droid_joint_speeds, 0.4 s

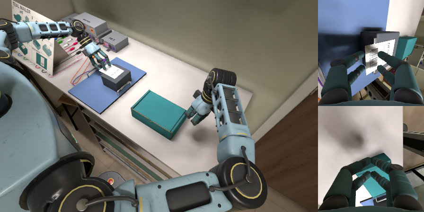R joints 77 38 -79 81 -89 93 51, 513 -169 1008, -15 13 -98, -97 15 17, 0, tips 19 -6 130, 19 7 130, -19 6 130, -19 -7 130. L joints 50 78 -67 77 -52 71 -94, 460 396 966, 12 -63 -77, 15 -75 64, 28, tips 19 22 131, 19 -22 131, -19 -22 131, -19 23 131. Torso joints 785. Base. Camera 129 -323 1591, 45 41 -80, 70 -71 3

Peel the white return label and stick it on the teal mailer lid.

[0.00, 0.00, 0.00, 0.00, 0.00, 0.00, 0.00, 1.00, 0.000, 0.000, 0.000, 0.000, 0.003, 0.003, 0.000, 0.000, 0.000, 0.000, 0.000, 0.000, 0.03, 0.01, 0.02, 0.09, -0.04, -0.02, 0.10, 0.80, 0.000, -0.014, -0.002, 0.000, 0.017, 0.000, 0.000, 0.017, 0.000, 0.000, -0.011, -0.001, 0.000, 0.000, 0.000, 0.000]
